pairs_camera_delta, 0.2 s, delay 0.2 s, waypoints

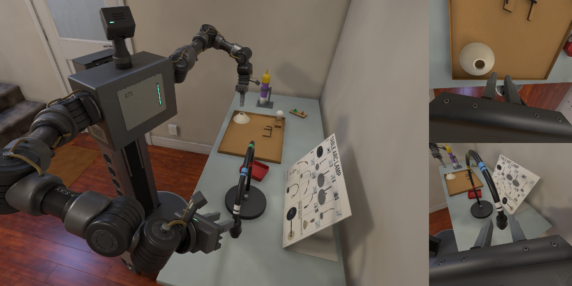R 21 193 606, 62 4 79, 76 22 -61, 34. L 168 -238 1487, -5 95 30, -27 28 -92, 17. Base. Camera 863, 0 -79 -62

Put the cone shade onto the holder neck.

R: position x=-1 y=+1 z=+0 rotation rx=+0.0 ry=-0.1 rz=-0.1 | L: position x=+7 y=-2 z=+47 rotation rx=+3.0 ry=-2.0 rz=+1.3 | base forward=+0 left=+0 turn_left=+0.0
